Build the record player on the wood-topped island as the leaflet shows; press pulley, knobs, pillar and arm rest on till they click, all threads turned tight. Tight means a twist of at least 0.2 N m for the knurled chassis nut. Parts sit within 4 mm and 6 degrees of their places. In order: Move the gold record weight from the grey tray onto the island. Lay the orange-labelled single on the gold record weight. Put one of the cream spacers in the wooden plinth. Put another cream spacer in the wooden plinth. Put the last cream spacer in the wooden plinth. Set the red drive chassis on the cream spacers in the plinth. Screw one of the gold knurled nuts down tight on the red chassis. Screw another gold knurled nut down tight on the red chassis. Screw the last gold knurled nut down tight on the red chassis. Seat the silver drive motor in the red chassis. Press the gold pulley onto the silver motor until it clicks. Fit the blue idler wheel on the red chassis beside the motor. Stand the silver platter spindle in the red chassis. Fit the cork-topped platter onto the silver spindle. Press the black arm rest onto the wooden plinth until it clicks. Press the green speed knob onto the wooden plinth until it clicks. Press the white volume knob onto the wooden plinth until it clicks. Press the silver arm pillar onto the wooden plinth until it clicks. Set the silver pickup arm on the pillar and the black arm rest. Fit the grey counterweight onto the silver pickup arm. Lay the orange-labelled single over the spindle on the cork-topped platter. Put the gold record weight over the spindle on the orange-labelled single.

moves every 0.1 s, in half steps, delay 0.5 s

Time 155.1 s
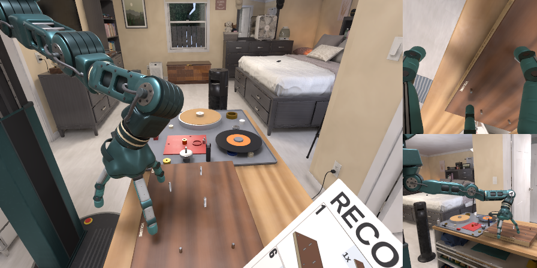C528 R464587335500600500600500505148t500416653i573542653m427542653e431516376

hold
R503498501499500498500
R517492500495504496500
R540480502488508489500
R567462503482514481500e520478515
R591446506479520473500e523464523
R613426513475526466500e527456530
R625412525473530460500e530464538
R632394535476536453500
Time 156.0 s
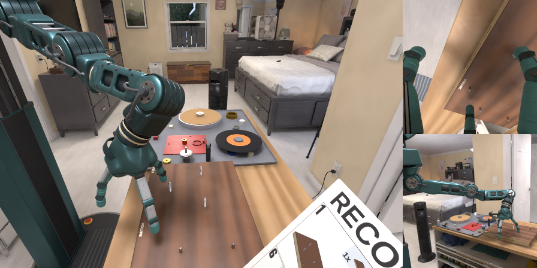C528 R465586335501600499600499504148t500416653i573542653m427542653e431516376

R629382548481540450500
R622376560487540448500
R612372570493540450500
R595376576499540452500
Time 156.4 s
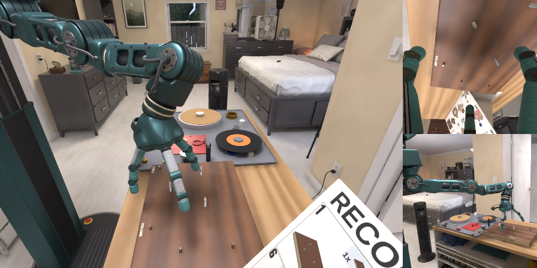C528 R483576335517597483598481492148t500416653i573542653m427542653e436510381

R577384579505536458500
R560400575509532463500
R545416566510526469500
R531436554510518476500
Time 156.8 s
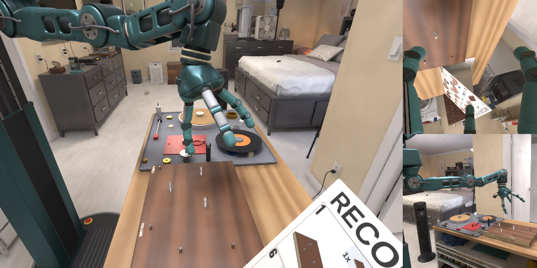C528 R513549345542581459578445470148t500416653i573542653m427542653e442502390

R521456534507512486500
R509480518504506492500
R503494505
hold
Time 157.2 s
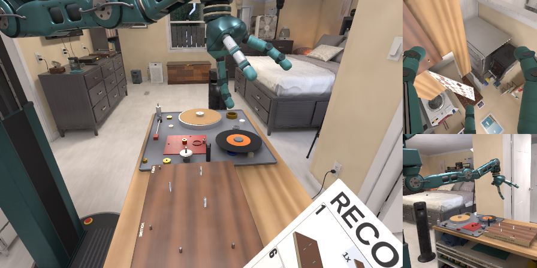C528 R527528359551570450552428454148t500416653i573542653m427542653e447492400

hold
hold
R512494554514516488500t500505500i496498500m504498500
R526490608527532479500t500511500i491495500m509495500
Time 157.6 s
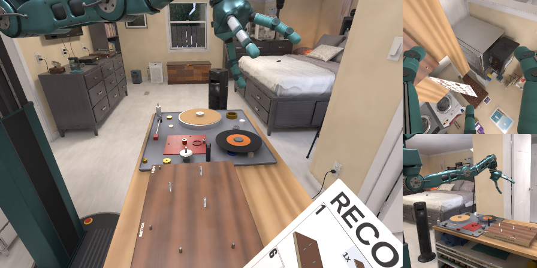C528 R532518367554566448538426445148t500416653i573542653m427542653e448488405

R526504639534536479500t500511500i490494500m510494500
R516522639538534484500t500509500i491495500m509495500
R503544633538532492500t500506500i491495500m509495500
R494554624537530497500t500505500i491495500m509495500
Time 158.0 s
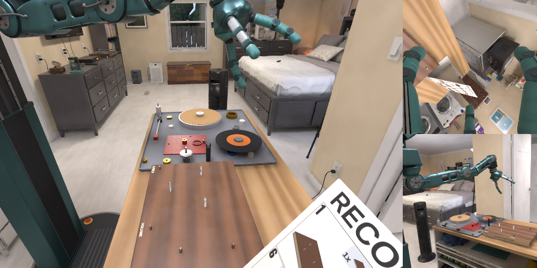C528 R532518367554566448537426444148t500416653i573542653m427542653e448489404

R484564617536526503500t500505500i491495500m509495500
R478568614536524507500t500507500i491495500m509495500
R471572611534522511500t500508500i490494500m510494500
R465574610532520512500t500508500i490494500m510494500
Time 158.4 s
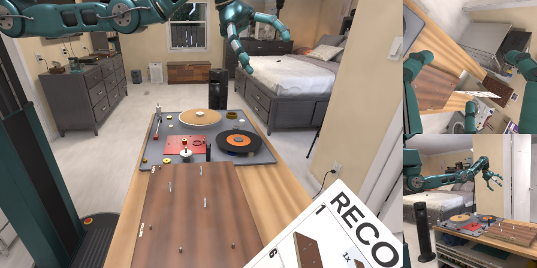C528 R537520395551571452510439421125t500429653i561535653m439535653e450496415

R456576607531518513500t500508500i490494500m510494500
R450576601530518516500t500508500i490494500m510494500
R443576598528518520500t500508500i496497500m504497500
R439574596526518521500t500508500i495497500m505497500
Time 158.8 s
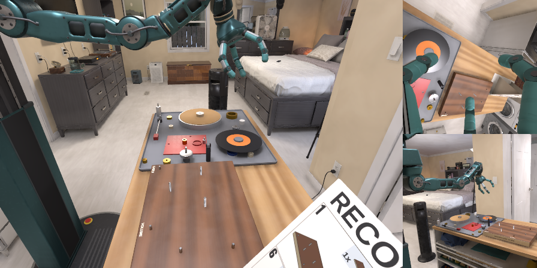C528 R534534420541583463495461408103t500437653i550529653m450529653e451507425

R433574593524516522500t500511500
R429570588523514523500t500504499i493496498m507496498
R431560577520514523500t500515496i480488493m520488493
R438548566518512519500t500503500i501500500m499500500
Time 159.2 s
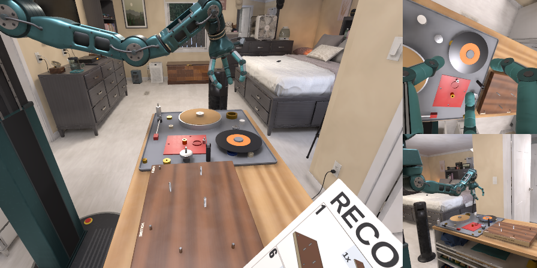C528 R525549442528593477485480403078t500447653i538522653m462522653e448520433

R452534547513508515500
R468524531509504511500
R484512516504502507500
R494504506502502503500m499501500
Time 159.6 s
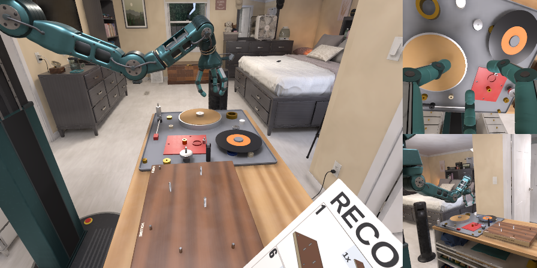C528 R510564462510599491476494403063t500456652i533519652m467519652e442533439

hold
hold
B500500499
B500500493
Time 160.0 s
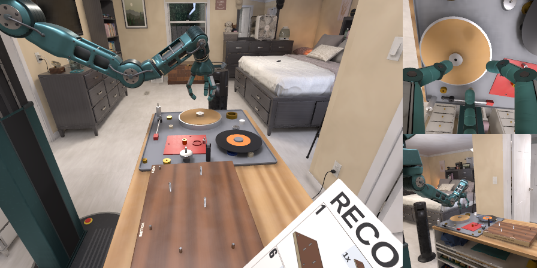C528 R501571471501600499471500404063t500460653i534520652m466520652e437541442

B500500481
R501500497 B500500466
R501500494 B500500452
B500500441
B500500432
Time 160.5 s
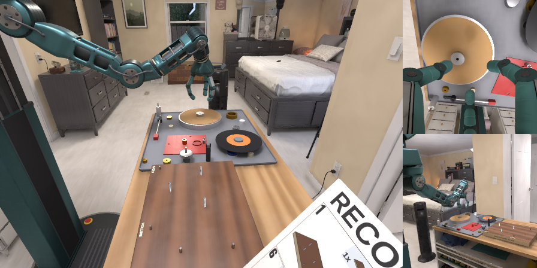C528 R501571471500600500470500405064t500459653i535520652m465520652e437541443

R499500498 B500500426
R499500498 B500500422
B500500420
B500500422
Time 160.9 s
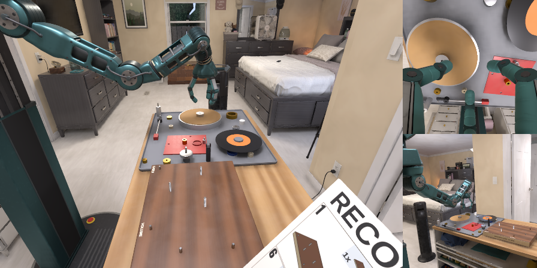C528 R504571458500600499462500407064t500459653i535520652m465520652e438541435

B500500426
B500500433
B500500442
B500500454
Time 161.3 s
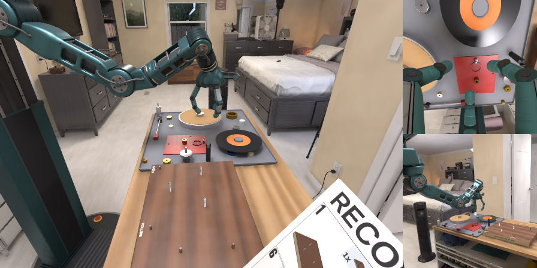C528 R507571424500600500444500417064t500459653i535520652m465520652e438541415

R502500503 B500500467
B500500481
B503500493
R501498504 B514500500
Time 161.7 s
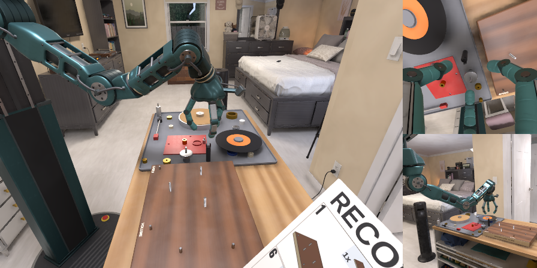C528 R503571390500600500428500431064t500459653i535520652m465520652e433541396

B530500501
B545500500
R512510492 B554500499
B557500499
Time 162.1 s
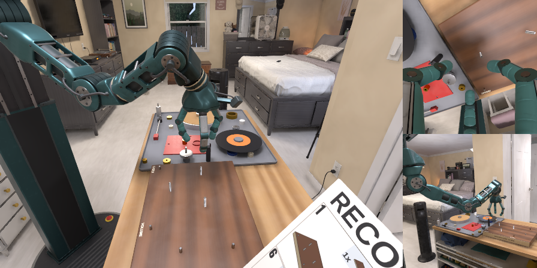C528 R499571374500600500421500439064t500459653i535520652m465520652e430541387

B554500499
B544500499
B529500499
B512500501
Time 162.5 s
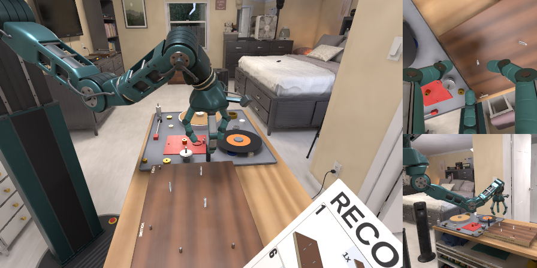C528 R506570369500600499421500439064t500459653i535520652m465520652e439541382

B502500508
B499500520
B499500534
R504502502 B500500547
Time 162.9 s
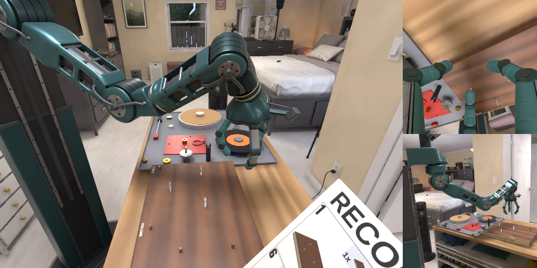C528 R527572356499600500421500439064t500459653i535520652m465520652e457541370

R506504501500498500500 B500500559
R502502503 B500500568
B500500574
B500500578
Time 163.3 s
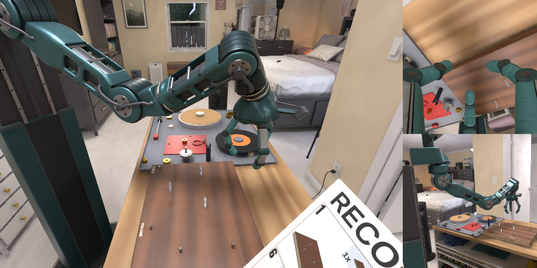C528 R529571357500600500422500438064t500459653i535520652m465520652e460541370

R498498501 B500500580
B500500580
B500500576
B500500570
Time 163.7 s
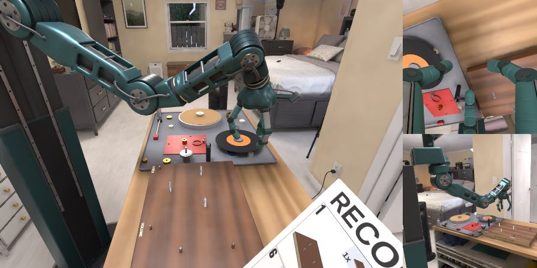C528 R536571383500600500434500425064t500459653i535520652m465520652e465541384

B500500562
B500500552
B500500540
R501500497 B500500527
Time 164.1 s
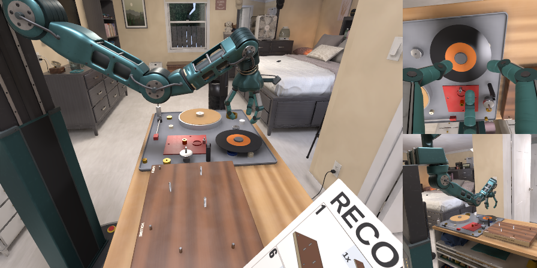C528 R537571420500600500452500412064t500459653i535520652m465520652e468541405

R502500496 B500500513
R501500494
R502500496500502500500
hold
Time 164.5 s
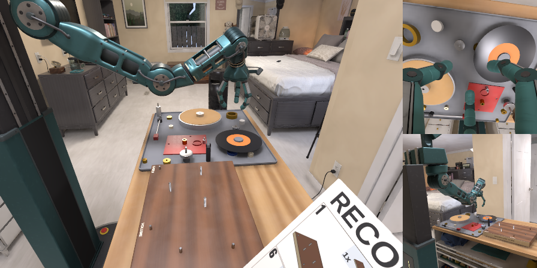C528 R532571450500600500469500405064t500459653i535520652m465520652e467541422

hold
R498500501
hold
hold
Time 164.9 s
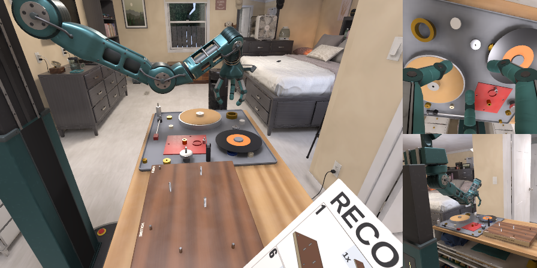C528 R530571457500600500474500403064t500459653i535520652m465520652e467541426

hold
R505496525500506500500
R512494557500514500500
R520492590500520500500
